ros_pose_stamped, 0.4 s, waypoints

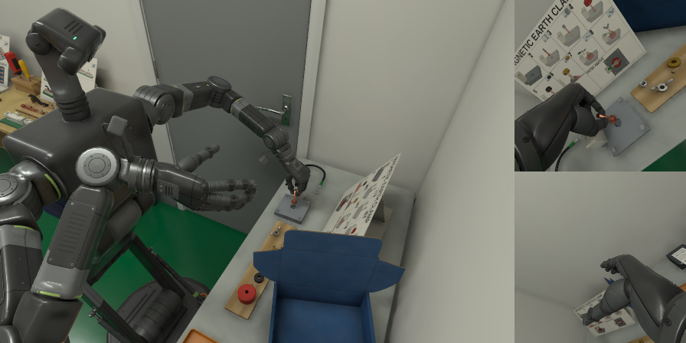R 424 -16 565, 41 90 -13, 90 -42 -14, 96, tips 15 -12 123, 21 106 124, 4 106 125, -13 107 122, -28 104 102. L 410 429 100, 1 0 -100, -98 18 0, 0, tips 15 -35 124, 16 -55 125, 6 -44 65, -10 -43 58, -22 -41 53. Base. Camera 678 -413 962, -34 67 -66, 89 45 0
right_pose: {position: {x: 0.4236, y: -0.0164, z: 0.5649}, orientation: {x: -0.659, y: -0.365, z: -0.526, w: 0.395}}
right_gripper: {position: 0.0960}
right_thumb: {thumb_x: 0.0149, thumb_y: -0.0121, thumb_z: 0.1231}
right_index: {index_x: 0.0211, index_y: 0.1056, index_z: 0.1242}
right_middle: {middle_x: 0.0039, middle_y: 0.1063, middle_z: 0.1253}
right_ring: {ring_x: -0.0125, ring_y: 0.1067, ring_z: 0.1216}
right_little: {little_x: -0.0281, little_y: 0.1043, little_z: 0.1022}
left_pose: {position: {x: 0.4104, y: 0.4291, z: 0.0996}, orientation: {x: -0.642, y: 0.767, z: 0.000, w: 0.003}}
left_gripper: {position: 0.0000}
left_thumb: {thumb_x: 0.0152, thumb_y: -0.0353, thumb_z: 0.1242}
left_index: {index_x: 0.0161, index_y: -0.0552, index_z: 0.1254}
left_middle: {middle_x: 0.0063, middle_y: -0.0442, middle_z: 0.0652}
left_ring: {ring_x: -0.0102, ring_y: -0.0426, ring_z: 0.0578}
left_little: {little_x: -0.0216, little_y: -0.0412, little_z: 0.0527}
base: {forward: 0.0000, left: 0.0000, turn_left: 0.000}

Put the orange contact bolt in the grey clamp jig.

right_pose: {position: {x: 0.4235, y: -0.0159, z: 0.5649}, orientation: {x: -0.659, y: -0.365, z: -0.526, w: 0.395}}
left_pose: {position: {x: 0.4086, y: 0.4293, z: 0.0924}, orientation: {x: -0.642, y: 0.767, z: 0.006, w: 0.003}}
left_gripper: {position: 0.0006}
left_thumb: {thumb_x: 0.0162, thumb_y: -0.0426, thumb_z: 0.1223}
left_index: {index_x: 0.0173, index_y: -0.0482, index_z: 0.1232}
left_middle: {middle_x: 0.0063, middle_y: -0.0444, middle_z: 0.0654}
left_ring: {ring_x: -0.0106, ring_y: -0.0421, ring_z: 0.0581}
left_little: {little_x: -0.0211, little_y: -0.0406, little_z: 0.0532}
